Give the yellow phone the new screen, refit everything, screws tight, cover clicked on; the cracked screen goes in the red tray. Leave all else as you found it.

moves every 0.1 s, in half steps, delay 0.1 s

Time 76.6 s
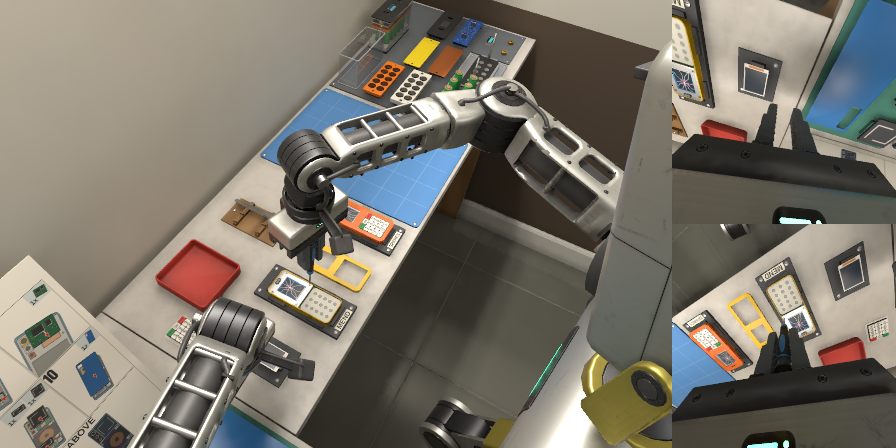C552 R497665358500600500456500410015e563615387 L473677317489598518453511413020e465606238

R500506503500378500500
R500506503500386500500
R500506503500428500500
R502506501500472500500
hold
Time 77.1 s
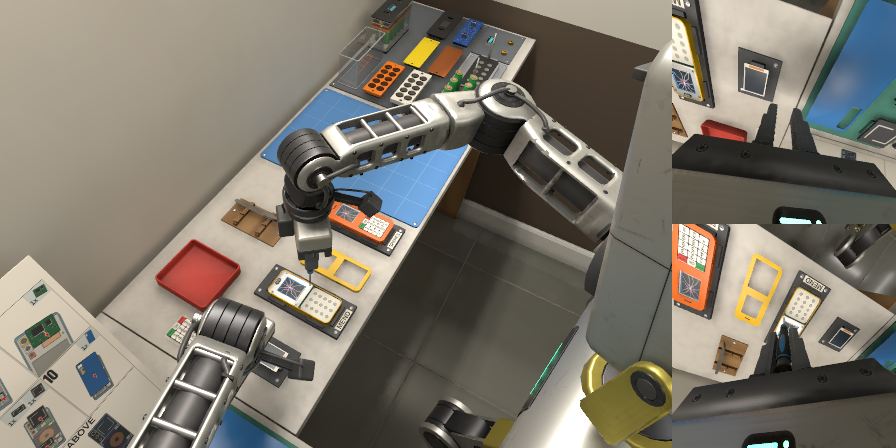C552 R497665358500600500519500402015e563616387 L473677317489598518453511413020e465606238

hold
R500498500
R500490500
R500490500
R500496500500508500500
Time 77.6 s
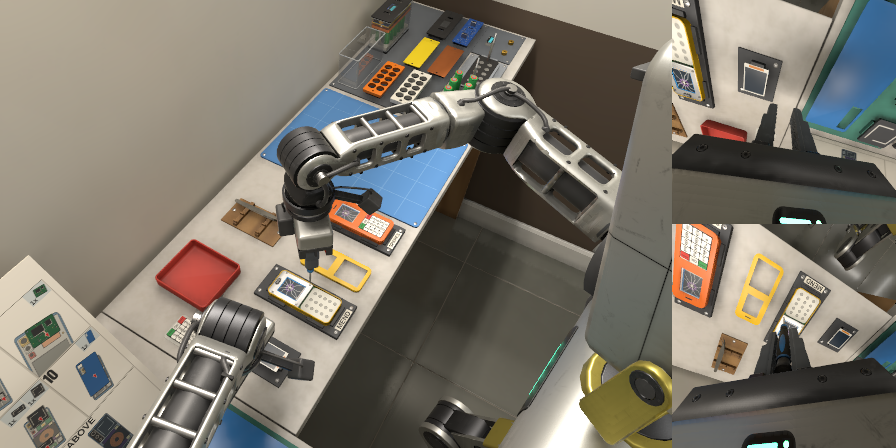C552 R497663358500600500519500402015e563615387 L473677317489598518453511413020e465606238

R496500502500550500500
R493500502500594500500
R493500502500616500500
R492502504500622500500
R490502502500622500500
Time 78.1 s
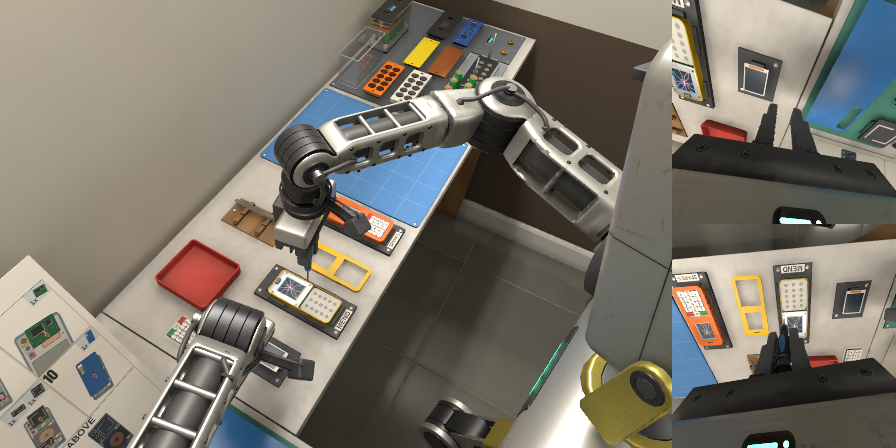C552 R496664359500600500443500418015e562614387 L472677317489598518453511413020e465606238

R490500502500622500500
R492500504500622500500e497486495
R491500505500622500500
R491500505500622500500
R491500505500622500500
